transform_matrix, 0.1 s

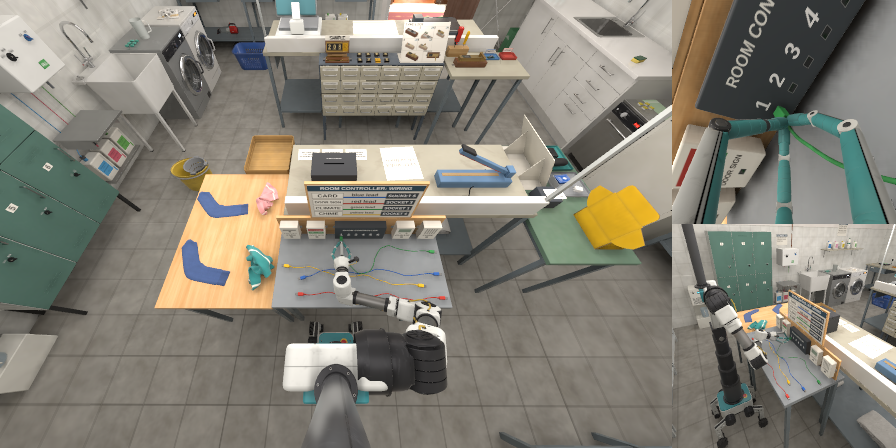R 556 -32 909, 91 0 -42, -42 0 -91, 0, tips 0 0 195, 7 7 198, -7 4 198. Base. Head 0 60. Camera 36 -7 2019, 50 0 -87, 0 -100 0
matrix: -0.001 -0.415 0.910 0.556 -1.000 -0.001 -0.002 -0.032 0.002 -0.910 -0.415 0.909; gripper: 0.000; thumb: 0.000 0.000 0.195; index: 0.007 0.007 0.198; middle: -0.007 0.004 0.198
base: 0.000 0.000 0.000
head: -0.002 1.051

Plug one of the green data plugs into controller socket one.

matrix: -0.005 -0.408 0.913 0.554 -1.000 0.000 -0.005 -0.033 0.002 -0.913 -0.408 0.907; thumb: 0.000 -0.010 0.197; index: 0.006 0.004 0.196; middle: -0.006 0.003 0.196
